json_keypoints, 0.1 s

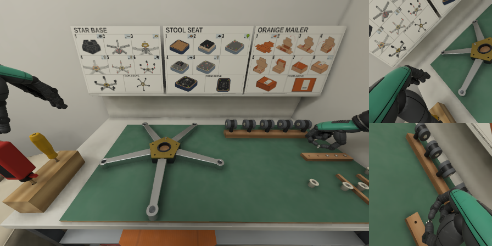R 565 -544 77, -5 -3 -100, 85 52 -6, 1, tips 18 34 107, 20 54 108, 7 45 63, -10 43 56, -22 41 51. L 457 363 285, 0 -1 -100, -98 20 0, 96, tips 15 12 123, 21 -106 124, 4 -106 125, -13 -107 122, -28 -104 102. Base. Head 0 20. Camera 193 0 432, 84 0 -54, 0 -100 0
{"right": {"points": [570.9, -540.4, 197.1, 555.6, -549.1, 77.9, 573.5, -538.1, 76.7], "thumb": [17.7, 33.7, 106.9], "index": [19.9, 54.3, 107.9], "middle": [6.7, 45.3, 62.5], "ring": [-9.6, 42.8, 55.9], "little": [-21.8, 41.4, 50.9]}, "left": {"points": [457.7, 363.9, 405.3, 400.3, 374.3, 285.5, 514.0, 351.5, 285.2], "thumb": [15.1, 12.0, 123.1], "index": [21.1, -105.7, 124.2], "middle": [4.0, -106.2, 125.3], "ring": [-12.5, -106.9, 121.5], "little": [-28.1, -104.4, 102.2]}, "base": [0.0, 0.0, 0.000], "head": [0.001, 0.352]}

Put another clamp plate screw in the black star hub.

{"right": {"points": [574.8, -486.1, 201.7, 560.4, -495.5, 82.5, 577.0, -483.8, 81.3], "thumb": [17.3, 36.8, 104.5], "index": [20.4, 48.3, 104.4], "middle": [6.7, 45.3, 62.4], "ring": [-9.7, 43.0, 55.7], "little": [-21.4, 41.1, 51.3]}, "left": {"points": [458.0, 364.0, 404.9, 400.6, 374.3, 285.1, 514.4, 351.6, 284.7]}}
